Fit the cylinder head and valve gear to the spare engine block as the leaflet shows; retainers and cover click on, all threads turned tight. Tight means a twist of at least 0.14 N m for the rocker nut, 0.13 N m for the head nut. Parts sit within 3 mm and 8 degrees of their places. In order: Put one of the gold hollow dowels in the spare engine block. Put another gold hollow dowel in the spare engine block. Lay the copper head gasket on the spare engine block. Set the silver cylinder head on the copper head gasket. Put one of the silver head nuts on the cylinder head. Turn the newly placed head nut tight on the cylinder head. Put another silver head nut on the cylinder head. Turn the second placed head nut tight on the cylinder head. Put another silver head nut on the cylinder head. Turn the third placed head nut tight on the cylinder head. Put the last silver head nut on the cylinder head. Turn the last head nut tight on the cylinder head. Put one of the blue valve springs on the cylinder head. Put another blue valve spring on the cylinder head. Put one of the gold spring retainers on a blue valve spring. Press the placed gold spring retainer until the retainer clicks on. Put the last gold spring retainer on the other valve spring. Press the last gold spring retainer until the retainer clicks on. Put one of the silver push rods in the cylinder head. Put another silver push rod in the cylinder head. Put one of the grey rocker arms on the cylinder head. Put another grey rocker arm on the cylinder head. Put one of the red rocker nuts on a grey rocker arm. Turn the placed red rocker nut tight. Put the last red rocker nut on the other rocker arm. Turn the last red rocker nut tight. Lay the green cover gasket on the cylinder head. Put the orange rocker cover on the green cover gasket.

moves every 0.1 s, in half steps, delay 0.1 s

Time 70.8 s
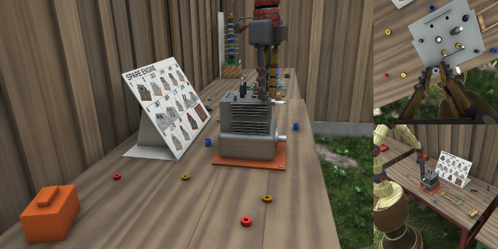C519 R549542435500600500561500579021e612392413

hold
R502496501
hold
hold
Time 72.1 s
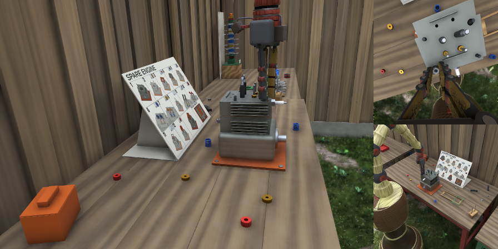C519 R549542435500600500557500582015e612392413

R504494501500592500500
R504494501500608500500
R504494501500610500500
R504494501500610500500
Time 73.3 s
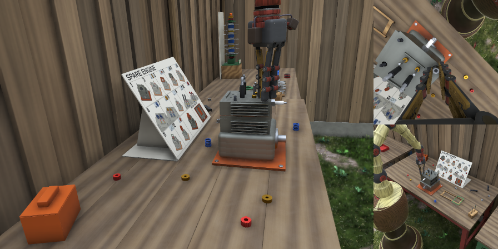C519 R549542435500600500535500406015e612392413

R504494501500610500500
R504494501500610500500
R502494501500610500500
R502494501500610500500
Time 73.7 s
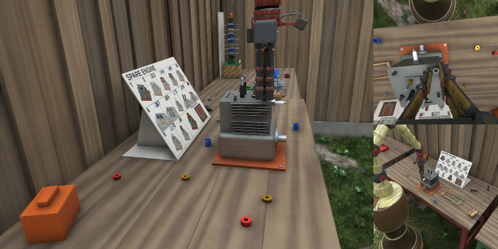C519 R549542435499600500455500411015e612392413

R502494501500610500500
R502494501500610500500
R502494501500610500500
R502494501500612500500
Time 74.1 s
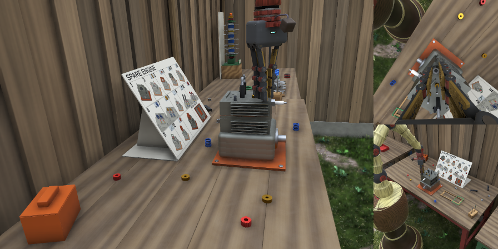C519 R549542435500600500404500472015e612392413

R502494501500612500500
R502494501500610500500
R501494503500610500500
R503494503500610500500
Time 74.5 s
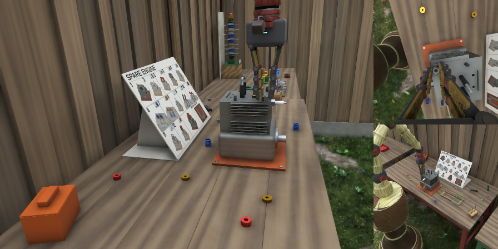C519 R549542434500600500415500552015e612392413

R503494503500610500500
R503494503500610500500
R503494503500602500510
R504494501500564500506
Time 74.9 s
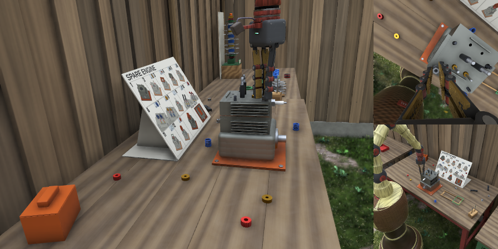C519 R549543435499600500480500598015e612392413

R504494501500524500500
hold
R504498501501492498500
R502498501501456498500
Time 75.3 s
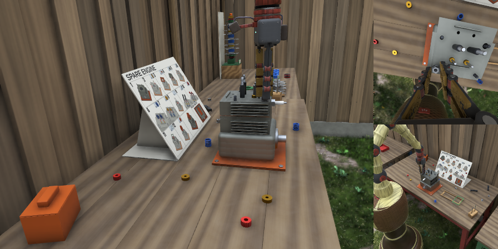C519 R549542435500600500508500600021e612392413

R502498501500418500500
R502498501499398502500
R504496501498394499500
R504496501498394499500
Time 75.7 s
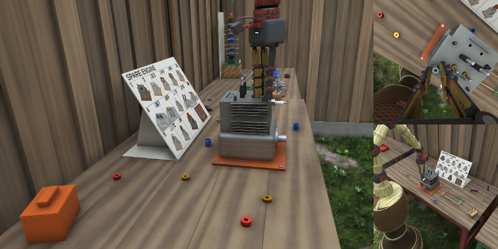C519 R549542435500600500459499591021e612392413

R502496501500396500500
R502498501500396500500
R504496501500394500500
R504496501499394502500
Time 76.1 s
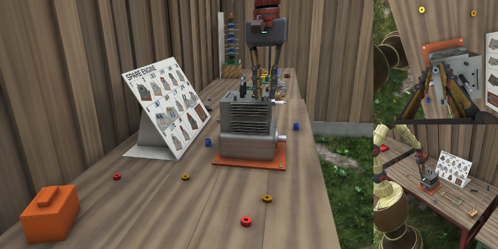C519 R549542435500600500403500526021e612392413

R504496501499396502500
R504498501498396499500
R502498501501396498500
R502498501500394500500
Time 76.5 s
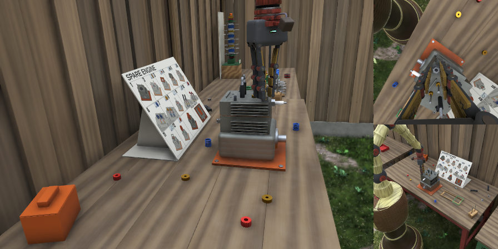C519 R549542435500600500409500459021e612392413

R502496501500394500500
R504496501500396500500
R502496501500402500487
R502498501500438500500
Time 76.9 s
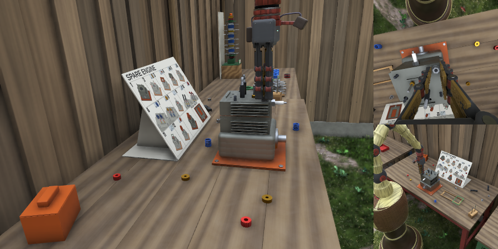C519 R549542435500600500473500404021e612392413

R501498503500478500500
hold
hold
R504496501
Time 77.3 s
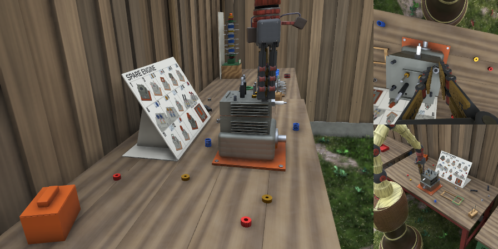C519 R549542435500600500492500400016e612392413

hold
hold
hold
hold
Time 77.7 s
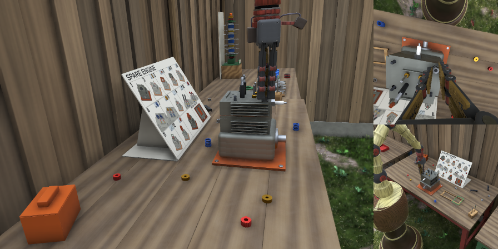C519 R549542435500600501491501400015e612392413

R504496501500542500500
R504496501500586500500
R504496501500602500500
R504496501500604500500
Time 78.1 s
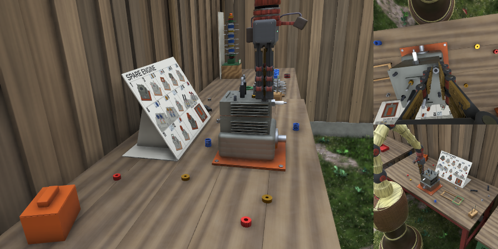C519 R549542435500600500445500417015e612392413

R504496501500604500500
R504496501500604500500
R502496501500604500500
R502496501500602500500
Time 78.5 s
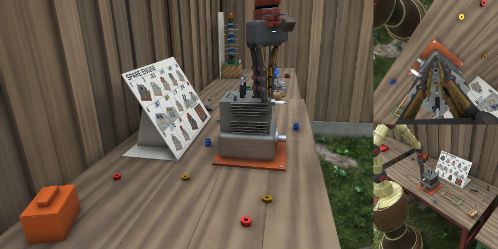C519 R549542435500600500405500470015e612392413

R502496501502602501500
R504496501502604501500
R504496501500604500500
R504496501500604500500
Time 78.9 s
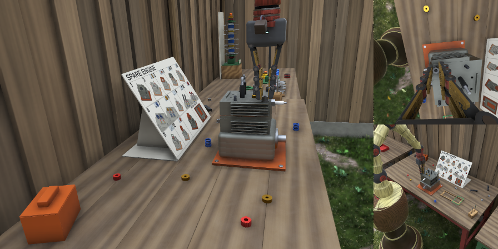C519 R549542435500600500415500553015e612392413

R504496501500604500500
R504496501500604500500
R504496501500604500500
R502496501502598501500
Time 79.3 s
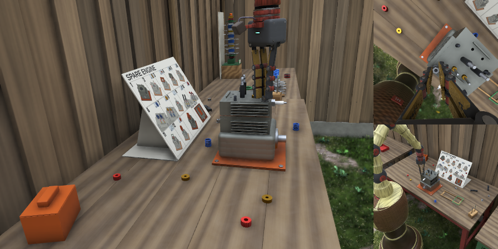C519 R549542434500600500476500597016e612392413

R503496503500562500500
R506496502500524500500
hold
hold
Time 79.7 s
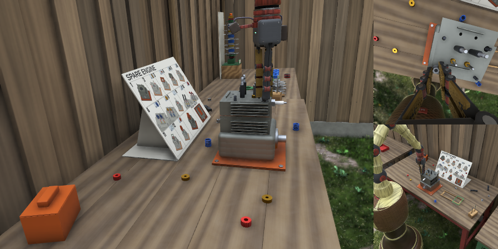C519 R549542434499600500504500600015e612392413

R503496503501498498510
R503496503501498498506
hold
Re488494504
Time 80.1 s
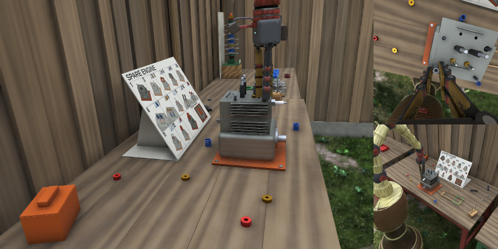C519 R549542434500600500504500600015e612392413

hold
hold
hold
hold
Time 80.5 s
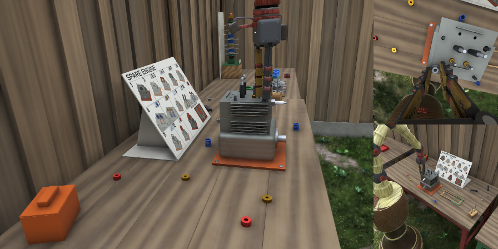C519 R549542435500600500504500600021e612391413

hold
hold
R503498499
hold
hold
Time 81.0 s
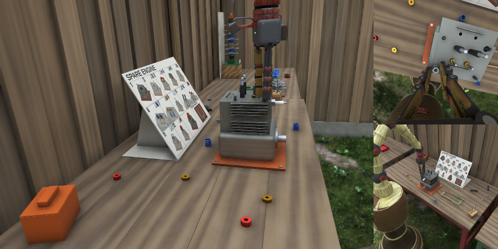C519 R549542435500600500503500600021e612392413

hold
R502486501
R503470503499498502509
R505444508499492502500
R508428520500486500500
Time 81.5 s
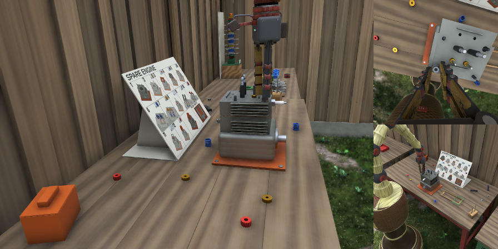C519 R549540435500600500503500600021e613390412

R514434554500482500500
R523456587500478500500
R525492607500476500500
R521522612501474498500
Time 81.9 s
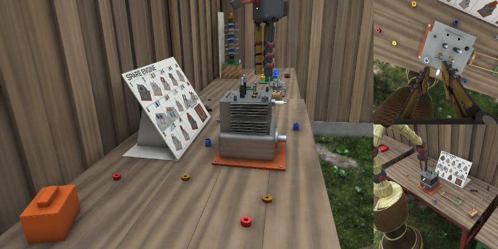C519 R552527445499600500490500599030e622386414

R510542612501474498500
R495544613500476500500
R481546610502476501500
R472546607502474501500
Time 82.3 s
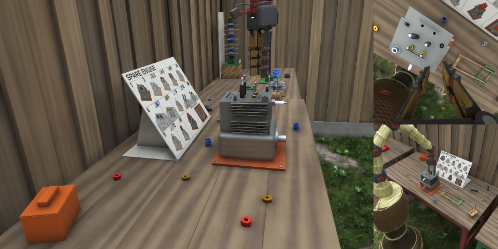C519 R553534469500600499472501596030e615392427

R462546603503474499500
R457544601504476501500
R449546599504476501500
R448548596504476501500
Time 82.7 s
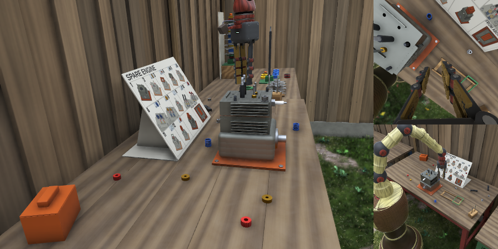C519 R544545495500600499452501588030e602408446

R447556592502476501500
R450562586501474503500
R455576577503474503500
R461586567504476501500
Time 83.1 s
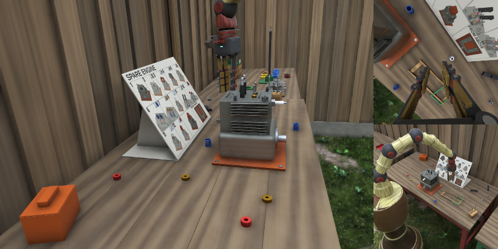C519 R534556512501600499439502579030e594421457

R470588547504478501500
R481584529503480503500
R491564512503486503500
R497542501502492501500
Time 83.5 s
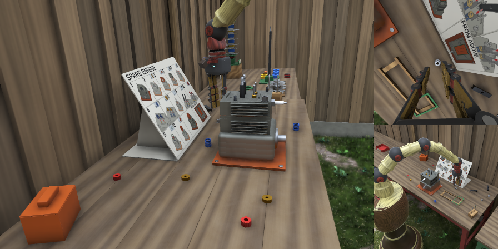C519 R527575524501600499427501568030e587441466

R501522498502496501500
R501514498
hold
hold
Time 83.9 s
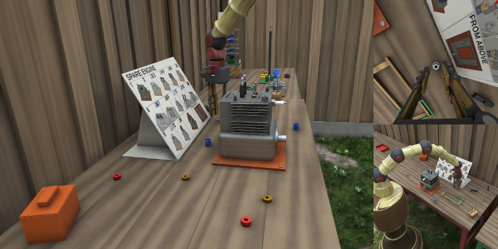C519 R526581524500600500424500565030e586446467

hold
R501498496
hold
hold
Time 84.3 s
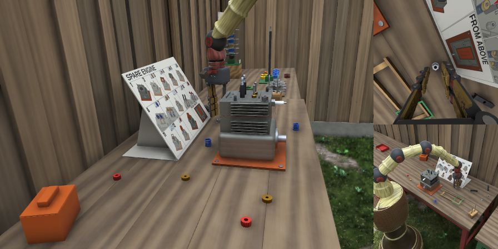C519 R526582524500600500424500565030e586446467

R501496496
R500494494
hold
R501496496
hold
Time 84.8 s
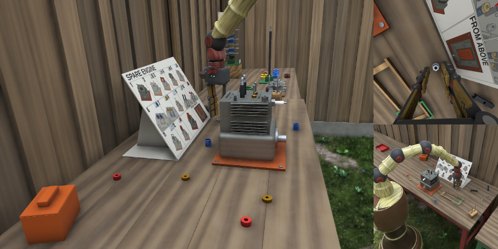C519 R526582524500600500424500565030e586446467

hold
R501506498500498500500
R501518496500496500500
R503522497500496500500
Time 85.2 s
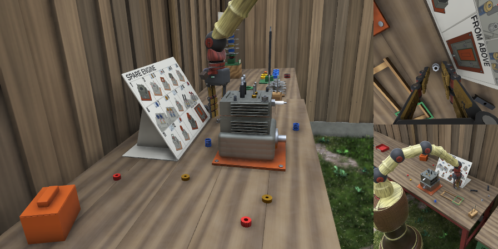C519 R526584524500600500423500564030e585448468

R501516498
R501508498
hold
hold
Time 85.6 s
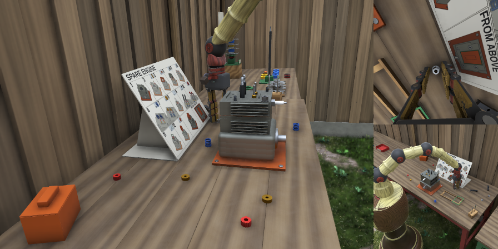C519 R526587524500600500423500563030e585450468

R503494499502500501478
hold
R501496496
hold
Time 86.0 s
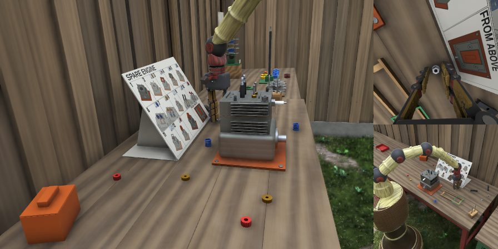C519 R526587524500600500423500563030e585449468

hold
hold
hold
hold
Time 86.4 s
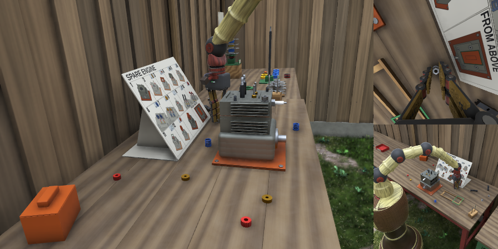C519 R526587524500600500423500563016e585449468

hold
hold
hold
hold
R501482498500498500500
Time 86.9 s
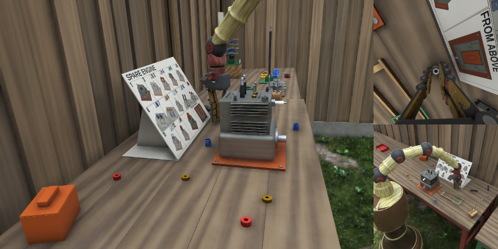C519 R526587524500600500423500563015e585449468

R502464494500494500500
R505436481500488500500
R509416463500480500500
R513400441500472500500
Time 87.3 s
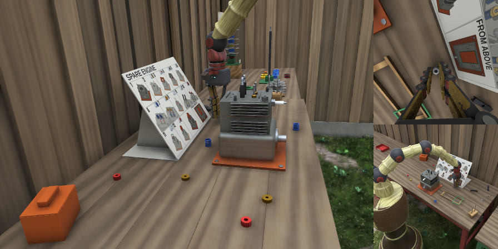C519 R527578521500600501419499558015e587439464

R517396423498468499500
R520398411498468499500
R519404407497468497500
R520406405497466497500
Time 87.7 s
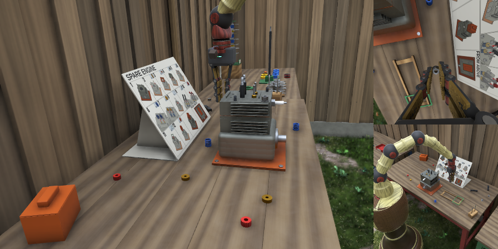C519 R530557505499600501407498538015e594417450

R520410403499466497500
R524414400498468499500
R523418396498468499500
R523436396496470499500
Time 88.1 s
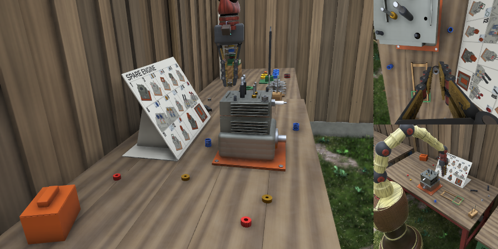C519 R534541487499600501401499517015e601404439

R520460403497472497500
R513498435499478497500
R507524469498486499500
R503528491
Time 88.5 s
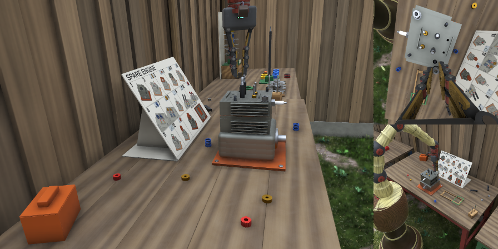C519 R538534467500600501400500496015e606396427

R502516501
hold
hold
hold
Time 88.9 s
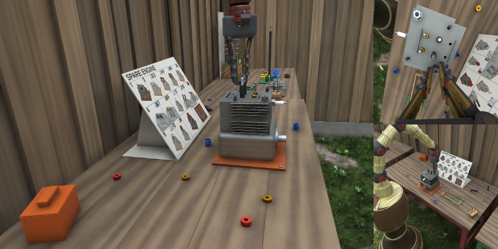C519 R538538467500600500400500495015e606397428

R503498499500498500500
R501498498
hold
hold
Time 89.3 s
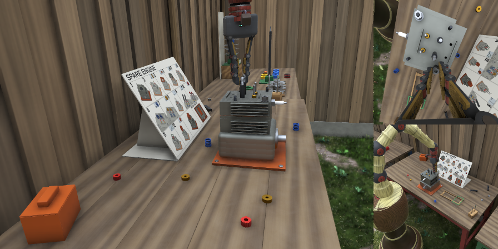C519 R538538467500600500400500494015e606397428

hold
R504496501
hold
R504496501
hold
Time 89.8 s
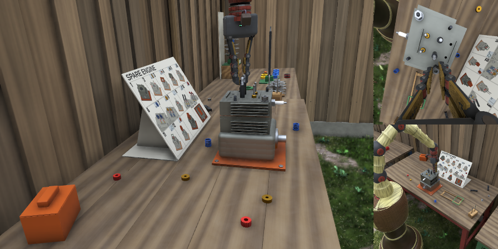C519 R539537467500600500400500494015e606397428

hold
hold
R502502501
R502508501
R502514501
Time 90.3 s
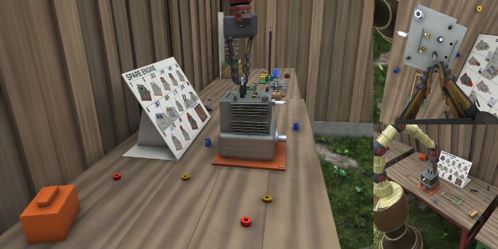C519 R539539467500600500400500494015e605398428

R503514499
R503514499
R503512499
R502506501
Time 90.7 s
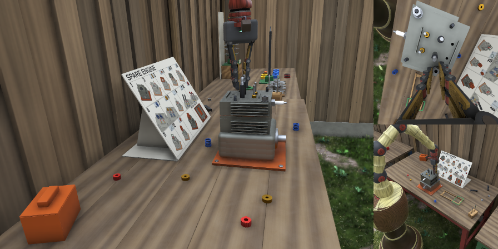C519 R539542467500600500400500494015e604399429

hold
hold
R502498501500542500500
R502498501502586501500
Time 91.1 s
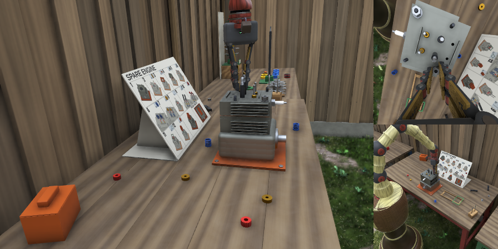C519 R539542467500600500400500497015e604399429

R502498501502602501500
R502498501500602500500
R502498501500602500500
R502498501500602500500
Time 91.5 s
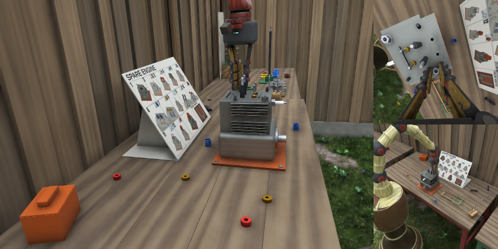C519 R539542467500600500425500566015e604399429

R502498501500602500500
R502498501500602500500
R502498501500602500500
R502498501501594498510
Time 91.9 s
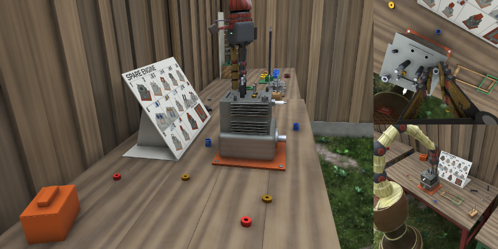C519 R538542467500600500501500600015e604400429

R502498501501560498506
hold
hold
hold
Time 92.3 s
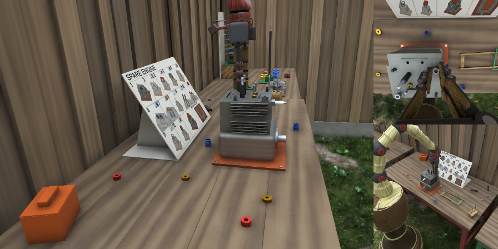C519 R538542467500600500527500596017e603400429

hold
R503496499500492500500
R503496499500452500500
R503496499499408502500
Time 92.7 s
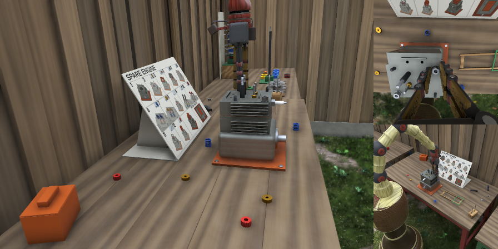C519 R538543467501600500521500598021e603400429

R503496499499388502500
R503496499500384500500
R503496499500382500500
R503498499500382500500
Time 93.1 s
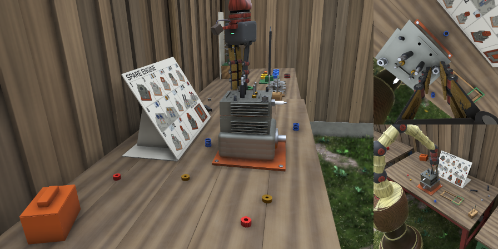C519 R539542467500600500442500581021e604400429

R502496501500384500500
R502496501500384500500
R502496501498384499500
R504498499498384499500
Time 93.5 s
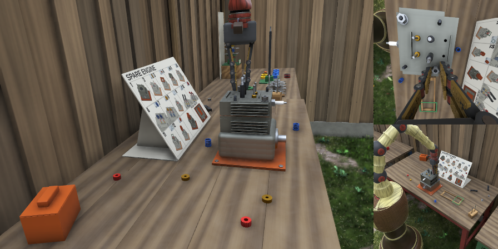C519 R538542467500600501400500508021e604399429

R503496499499382502500
R503496499499390502487
R503496499500432500500
R502498501500476500500
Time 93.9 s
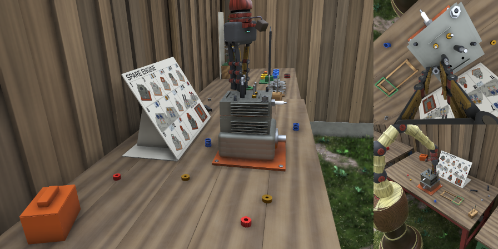C519 R539542467500600500427500431021e604399429

R500498500500496500500
Re490498505
R503496499
hold
